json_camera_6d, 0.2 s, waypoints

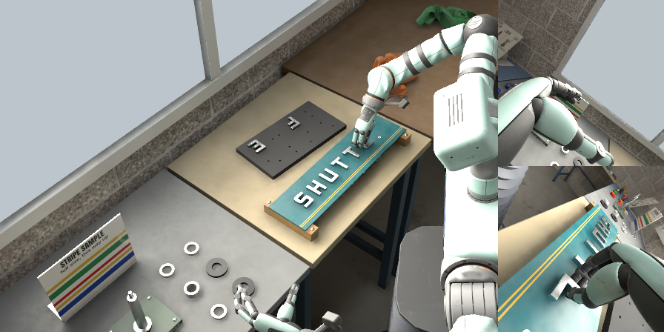R 338 -67 1758, 4 70 71, -66 55 -51, 7, tips 13 29 104, 18 49 105, 4 49 105. L 34 224 1065, -3 -60 80, 100 -5 0, 81, tips 13 10 103, 18 -89 104, 3 -89 105. Base. Camera 1292, -7 -69 -72
{"right": {"position": [0.338, -0.067, 1.758], "rotation": [0.750, 0.453, -0.482, -0.661, 0.551, -0.509], "gripper": 0.007, "thumb": [0.013, 0.029, 0.104], "index": [0.018, 0.049, 0.105], "middle": [0.004, 0.049, 0.105]}, "left": {"position": [0.034, 0.224, 1.065], "rotation": [-0.039, -0.802, -0.597, 0.999, -0.049, 0.001], "gripper": 0.081, "thumb": [0.013, 0.010, 0.103], "index": [0.018, -0.089, 0.104], "middle": [0.003, -0.089, 0.105]}, "base": [0.000, 0.000, 0.000]}

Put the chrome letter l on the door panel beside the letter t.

{"right": {"position": [0.338, -0.068, 1.758], "rotation": [0.749, 0.453, -0.483, -0.661, 0.551, -0.509], "gripper": 0.010, "thumb": [0.013, 0.028, 0.104], "index": [0.018, 0.051, 0.105], "middle": [0.004, 0.051, 0.105]}, "left": {"position": [0.034, 0.224, 1.065], "rotation": [-0.038, -0.802, -0.597, 0.999, -0.048, 0.001], "gripper": 0.081, "thumb": [0.013, 0.010, 0.103], "index": [0.018, -0.089, 0.104], "middle": [0.003, -0.089, 0.105]}, "base": [0.000, 0.000, 0.000]}
